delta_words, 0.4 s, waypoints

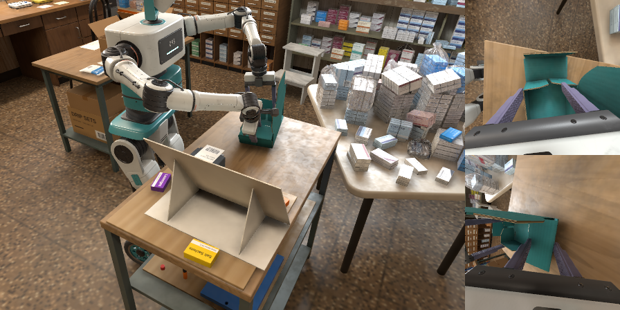R 117 734 1197, 18 79 59, -22 61 -76, 59. L 156 740 1419, 13 99 -3, 97 -14 -18, 100. Base. Camera 811, 2 58 82, 100 -3 0

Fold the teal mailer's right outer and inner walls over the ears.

R right 11 down 7 away 32 tipnear 5 tipright 1 close 13 L left 2 down 11 tipleft 2 close 1 B500500500
